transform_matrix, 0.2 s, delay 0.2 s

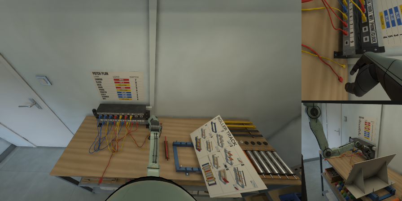R 698 -58 100, 36 -51 -78, 80 59 -1, 17, tips 20 31 149, 20 81 150, 8 53 90, -14 48 80. Base. Head 0 41. Camera 114 0 902, 75 0 -66, 0 -100 0
matrix: -0.469 0.805 0.364 0.698 0.623 0.594 -0.510 -0.058 -0.626 -0.012 -0.779 0.100; gripper: 0.017; thumb: 0.020 0.031 0.149; index: 0.020 0.081 0.150; middle: 0.008 0.053 0.090; ring: -0.014 0.048 0.080
base: 0.000 0.000 0.000
head: 0.004 0.722

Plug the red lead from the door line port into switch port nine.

matrix: -0.483 0.738 0.472 0.716 0.529 0.675 -0.514 -0.073 -0.697 0.001 -0.717 0.079
